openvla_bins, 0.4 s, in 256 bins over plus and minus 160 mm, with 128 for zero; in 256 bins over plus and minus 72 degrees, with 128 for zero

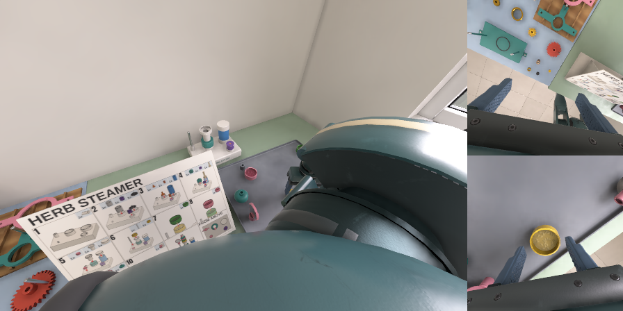R 243 137 591, -1 69 72, 100 4 -3, 68. L -547 122 80, 0 70 72, 73 -49 48, 110. Base. Head -43 46. Camera 576, 0 -70 -72

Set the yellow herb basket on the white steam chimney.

127 129 129 128 128 128 157 128 128 128 128 128 128 255 128 128 128 128 128
